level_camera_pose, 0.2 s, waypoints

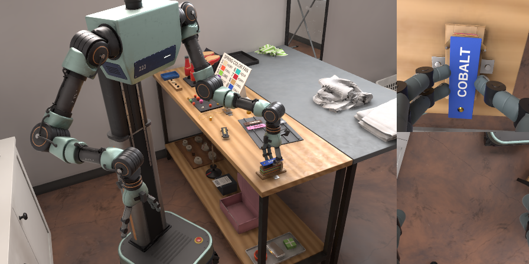R -249 831 844, 0 100 0, 61 0 80, 126, tips 0 -75 146, 12 74 147, -12 74 147. L 256 910 1240, 0 100 0, 41 0 -91, 25, tips 0 21 145, 12 -20 146, -12 -21 146. Base. Camera 976, -4 51 86, 100 7 0
R438708461500600500561500580126t500500500i500500500m500500500 L564728560500600500541500409025t500500500i500500500m500500500 B500500500

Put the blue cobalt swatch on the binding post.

L564731560501600500540500408028t500502500i500498500m500497500
